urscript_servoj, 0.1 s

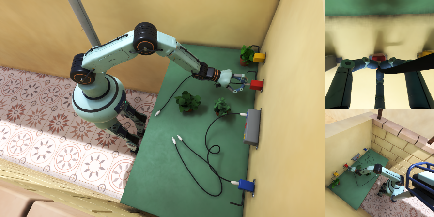R joints -18 58 82 23 -39 -72, 780 196 148, 95 6 -29, 11 85 52, 8, tips 0 -13 133, 9 5 132, -11 7 132. Torso joints 314. Base. Camera 654 -472 1043, -26 42 -87, 95 28 -15
servoj([-0.3141, 1.0128, 1.4300, 0.4024, -0.6891, -1.2594])
rq_move(240)
set_thumb([0.000, -0.013, 0.133])
set_index([0.009, 0.005, 0.132])
set_middle([-0.011, 0.007, 0.132])
set_torso([0.314])
set_base([0.000, 0.000, 0.0000])

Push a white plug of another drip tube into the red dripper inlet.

servoj([-0.3097, 1.0310, 1.3914, 0.4024, -0.6698, -1.2656])
rq_move(245)
set_thumb([0.000, 0.005, 0.119])
set_index([-0.012, -0.007, 0.111])
set_middle([0.012, -0.007, 0.111])
set_base([0.000, 0.000, -0.0001])
